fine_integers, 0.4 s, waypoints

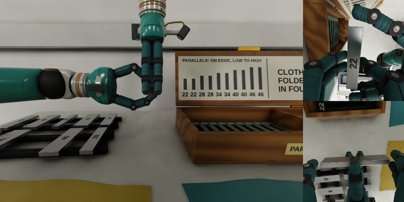R 509 -1 160, 0 1 -100, -100 -1 0, 126, tips 0 -75 146, 12 75 146, -12 74 146. L 507 2 150, 2 -100 -4, 0 -4 100, 15, tips 0 16 144, 12 -16 146, -12 -16 146. Base. Head 0 12. Camera 198 0 184, 98 0 -21, 0 -100 0
50906,-52,15950,-22247,22118,141,12610,0,-7522,14562,1152,7450,14633,-1151,7385,14645,50655,190,15013,16151,97,147,1543,0,1648,14447,1152,-1599,14607,-1151,-1609,14608,0,0,0,-5,2111

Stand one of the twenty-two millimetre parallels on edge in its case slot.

50752,-497,16152,-22978,21362,141,12610,0,-7449,14592,1152,7451,14599,-1152,7388,14640,50657,198,15060,16133,90,156,90,0,-1187,13021,1152,922,13371,-1151,963,13321,0,-12,0,22,2120
